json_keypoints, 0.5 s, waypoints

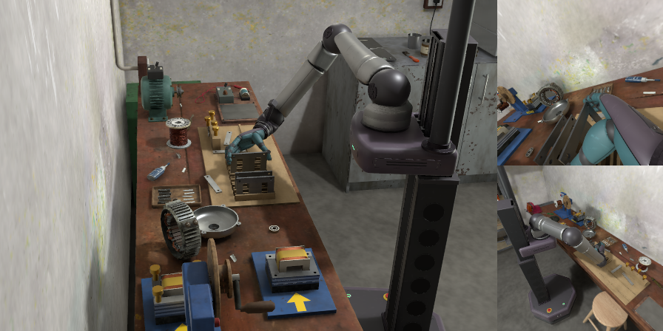R 459 -109 107, -17 91 -38, 97 22 9, 96, tips 15 -17 120, 20 115 118, 4 112 121, -13 111 119, -28 107 100. Base. Camera 387 1650 994, 4 -89 -46, -100 -5 2
{"arm": {"points": [479.7, -218.6, 152.0, 403.0, -122.2, 101.0, 515.6, -96.6, 112.0], "thumb": [14.6, -17.4, 119.7], "index": [20.0, 115.5, 118.5], "middle": [3.8, 111.8, 121.2], "ring": [-12.6, 111.1, 119.3], "little": [-28.2, 107.0, 100.4]}, "base": [0.0, 0.0, 0.000]}

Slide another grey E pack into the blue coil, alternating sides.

{"arm": {"points": [489.2, -229.5, 169.5, 418.2, -161.4, 79.6, 530.0, -131.7, 88.6], "thumb": [15.5, -10.3, 121.7], "index": [20.8, 105.5, 122.4], "middle": [3.9, 109.4, 121.7], "ring": [-12.5, 109.2, 119.9]}, "base": [0.1, -0.1, 0.000]}
